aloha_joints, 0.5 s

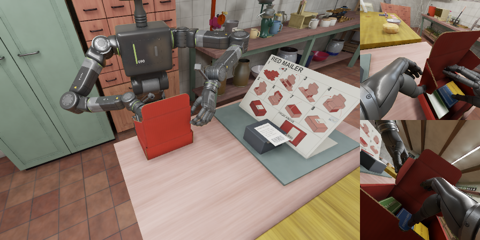R joints 44 40 -65 118 -23 -42 75, 523 -38 913, 67 33 -66, 59 29 75, 96, tips 15 -14 122, 21 106 124, 4 106 125, -13 106 122, -28 104 102. L joints 95 49 -100 103 71 -27 79, 552 81 955, -2 -69 -72, -100 3 0, 30, tips 14 -25 124, 21 -70 125, 4 -69 125, -12 -70 122, -28 -73 110. Torso joints 259. Base. Camera 1115 -134 1430, -75 22 -62, 31 95 -4
[1.656, 0.855, -1.751, 1.791, 1.242, -0.470, 1.377, 0.31, 0.014, -0.025, 0.124, 0.021, -0.070, 0.125, 0.004, -0.069, 0.125, -0.012, -0.070, 0.122, -0.028, -0.073, 0.110, 0.770, 0.698, -1.139, 2.058, -0.398, -0.739, 1.307, 1.00, 0.015, -0.014, 0.122, 0.021, 0.106, 0.124, 0.004, 0.106, 0.125, -0.013, 0.106, 0.122, -0.028, 0.104, 0.102, 0.259, 0.000, 0.000, 0.000]

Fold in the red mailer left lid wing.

[1.641, 0.756, -1.731, 1.772, 1.117, -0.508, 1.528, 0.34, 0.016, -0.021, 0.124, 0.021, -0.069, 0.125, 0.004, -0.069, 0.125, -0.012, -0.069, 0.122, -0.028, -0.072, 0.110, 0.747, 0.692, -1.136, 2.039, -0.433, -0.721, 1.324, 1.00, 0.016, -0.028, 0.116, 0.021, 0.106, 0.125, 0.004, 0.107, 0.125, -0.013, 0.110, 0.120, -0.028, 0.104, 0.103, 0.259, 0.000, 0.000, 0.000]
